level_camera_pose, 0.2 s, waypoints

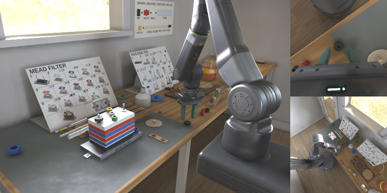R 220 477 981, 0 100 0, -92 0 -39, 48. Base. Camera 522, 1 36 93, 100 -3 0
R555619495500600500408500461048 B500500500

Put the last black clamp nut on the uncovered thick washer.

R555621495500600500424500435048
